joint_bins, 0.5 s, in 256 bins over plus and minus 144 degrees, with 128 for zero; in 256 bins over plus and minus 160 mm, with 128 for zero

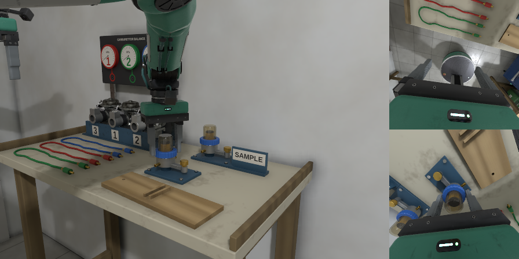R joints 101 20 -123 67 -68 68 164, 727 -159 64, 0 0 -100, -84 55 0, 57. L joints 101 41 -86 112 -77 97 -108, 511 156 253, -1 -1 -100, 0 -100 1, 110. Torso joints 549. Camera 139 -613 296, 82 51 -24, 53 -85 0

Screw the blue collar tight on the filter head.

128 128 128 128 128 128 133 111 128 128 128 128 128 128 128 255 128
